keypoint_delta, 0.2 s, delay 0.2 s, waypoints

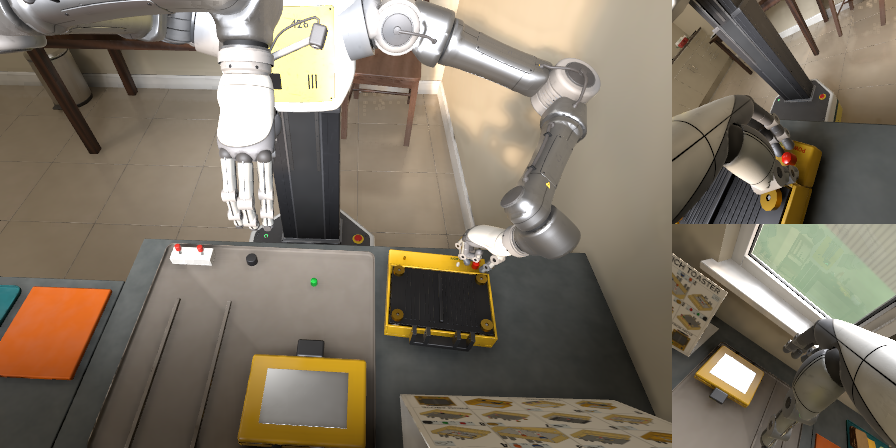R -95 393 392, 0 100 0, -4 0 -100, 104, tips 9 -10 133, 25 112 135, 7 113 135, -11 113 131. L 326 782 529, -1 100 -7, 66 -5 -75, 21, tips 15 -32 134, 26 -69 135, 7 -69 135, -11 -45 63. Base. Camera 836, 0 77 64, 100 0 0

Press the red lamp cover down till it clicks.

R500500500500500500500500500 L500500500503500496497500503t500501500m500499500r500502507 B500500500
